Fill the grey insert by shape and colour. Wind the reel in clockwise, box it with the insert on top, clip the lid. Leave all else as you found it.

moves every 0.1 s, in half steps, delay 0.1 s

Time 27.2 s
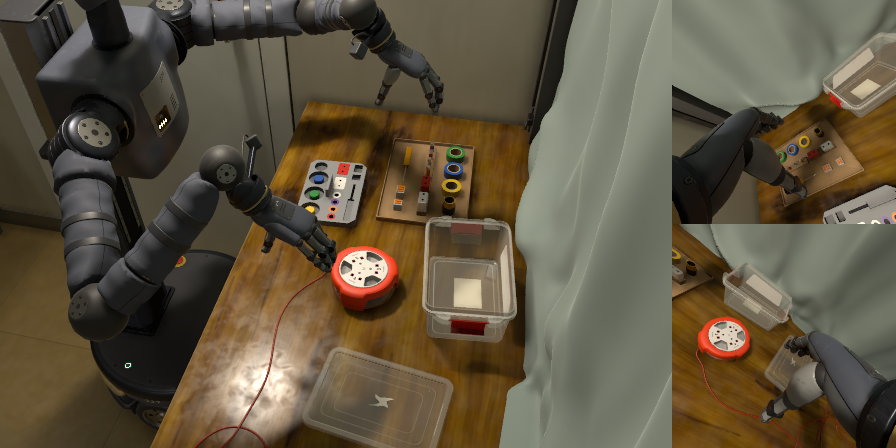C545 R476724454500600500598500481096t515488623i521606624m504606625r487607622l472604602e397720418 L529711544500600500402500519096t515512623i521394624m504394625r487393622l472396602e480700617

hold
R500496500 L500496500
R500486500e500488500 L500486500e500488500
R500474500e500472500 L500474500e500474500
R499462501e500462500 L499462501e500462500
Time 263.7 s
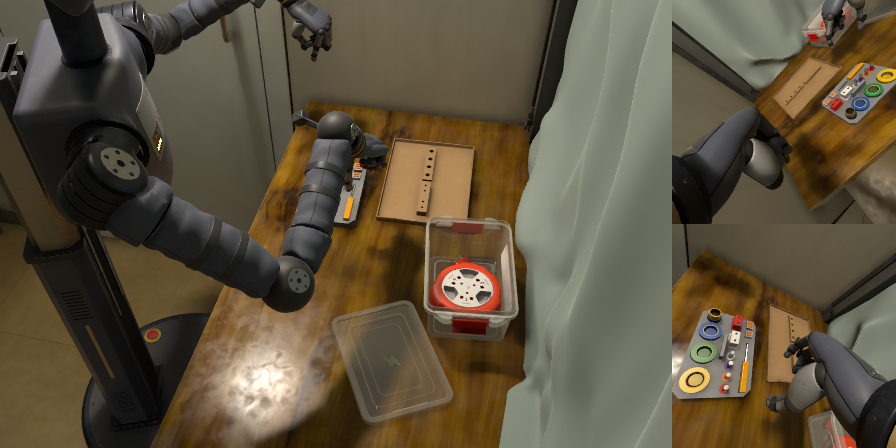C545 R503744528498600501553501585046t515505624i515588625m506544574r490540566l479539560e473721432 L478724613500600500410500543000t521456580i517453624m506457575r490460566l478462560e387711619

R447500568499464499500
R448504566500464500500
R451524563501466499500
R456548555501472499500
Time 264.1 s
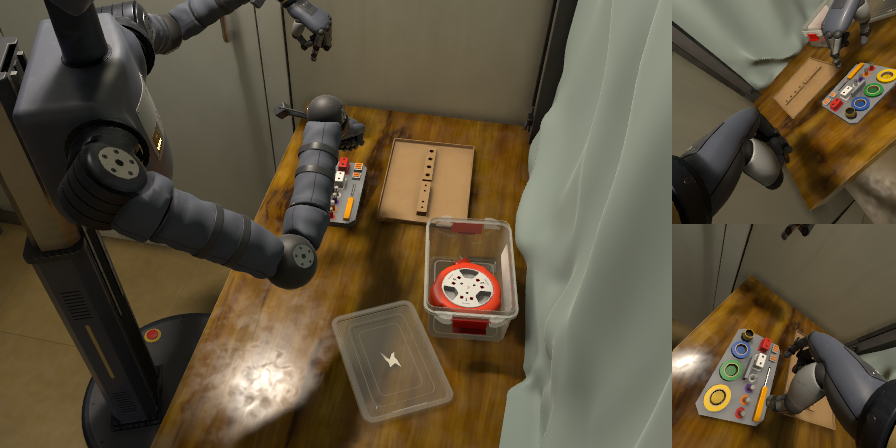C545 R491745543499600500528500596046t515505624i515588625m506544574r490540566l479539560e473719443 L478724613500600500410500543000t521456580i517453624m506457575r490460566l478462560e387711619

R472566531501482499500e484516518
R491572510e483518501
R500560500
R500542497
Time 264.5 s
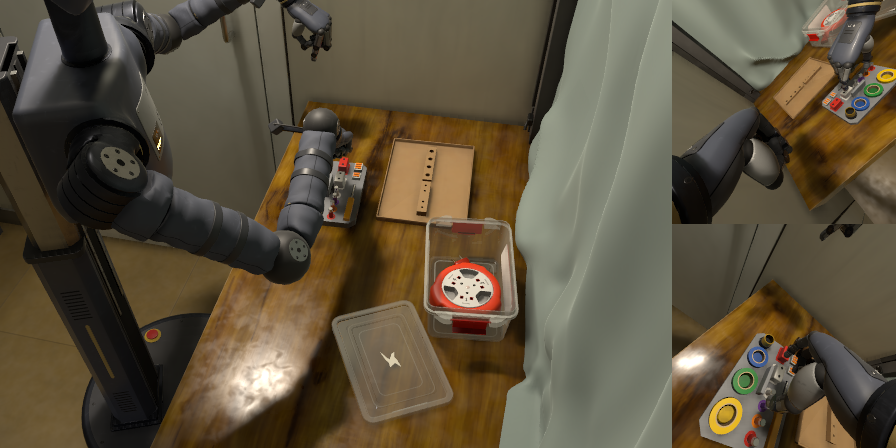C545 R486760550500600500517500599046t515505624i515588625m506544574r490540566l479539560e470722448 L478724613500600500410500543000t521456580i517453624m506457575r490460566l478462560e387711619

R499522499500500500500
R500506500
hold
hold
hold
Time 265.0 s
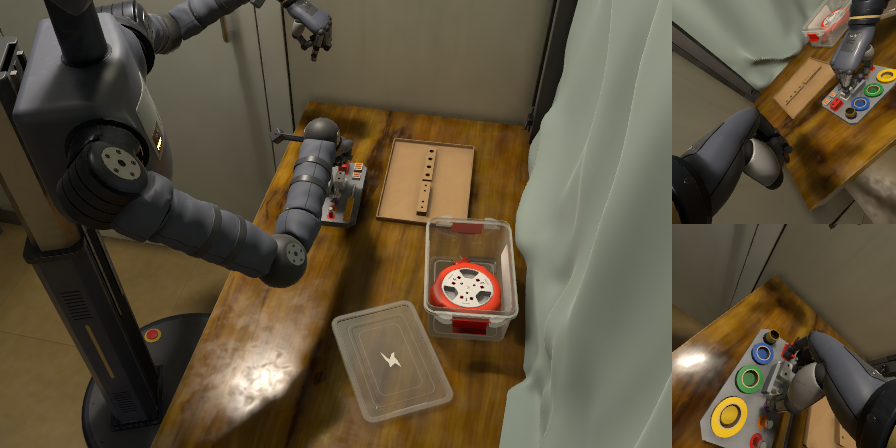C545 R486763549500600500517500599046t515505624i515588625m506544574r490540566l479539560e469724448 L478724613500600500410500543000t521456580i517453624m506457575r490460566l478462560e387711619

hold
R500516500
R500532500
R499536499
R499528499
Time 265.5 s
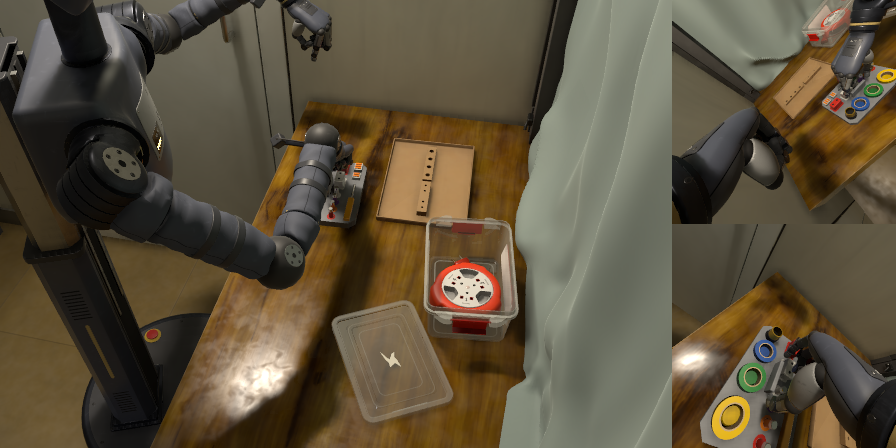C545 R486768549500600500517500599046t515505624i515588625m506544574r490540566l479539560e468725448 L478724613500600500410500543000t521456580i517453624m506457575r490460566l478462560e387711619

R499516499
R500504500
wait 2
Rt500506500i500496500
hold
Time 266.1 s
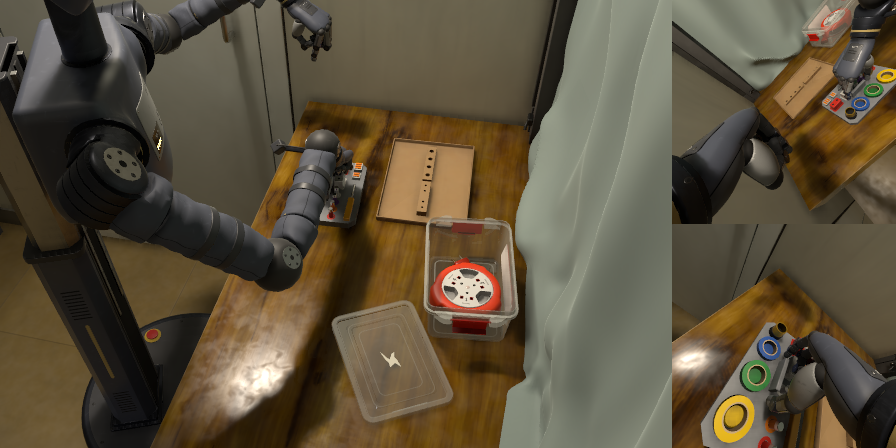C545 R486771549500600500517500599046t515505624i515588625m506544574r490540566l479539560e466726448 L478724613500600500410500543000t521456580i517453624m506457575r490460566l478462560e387711619

Rt500506500i500495500
Rt500505500i500495500
Ri500495500
Rt500499500i500495500
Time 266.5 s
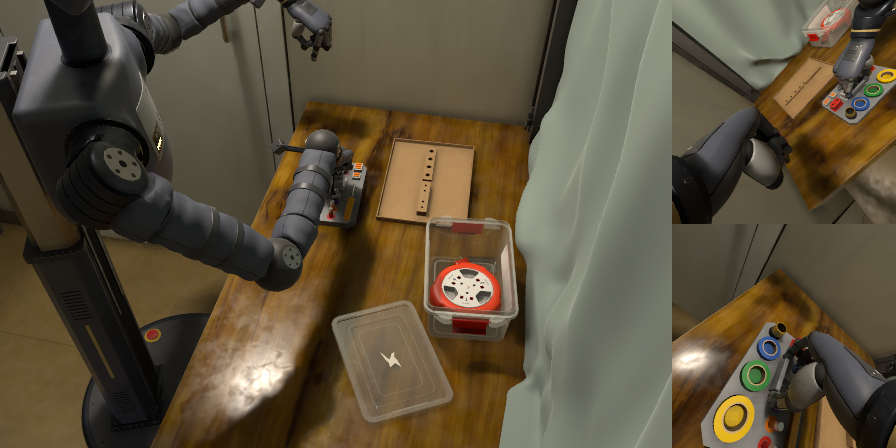C545 R486771549500600500517500599037t515511624i515582625m506544574r490540566l479539560e466726448 L478724613500600500410500543000t521456580i517453624m506457575r490460566l478462560e387711619

Rt501500500i500499500
Rt501509499i501491499m500500499r500500499l500500499
Rt501518498i502483497m500500497r500500497l500500497
Rt502524497i503477496l501500497
Rm500500497r500500497
Rt501524496i502476495m500500497r500500497l501501497
